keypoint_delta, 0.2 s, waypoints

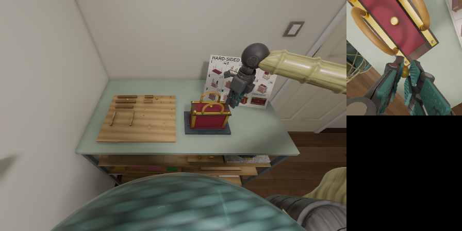R 287 491 483, -1 100 0, 82 1 57, 13. Base. Head -10 51. Camera 720, 0 78 63, 100 0 0

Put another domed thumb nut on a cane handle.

R505525500512501507490501494 B500500500
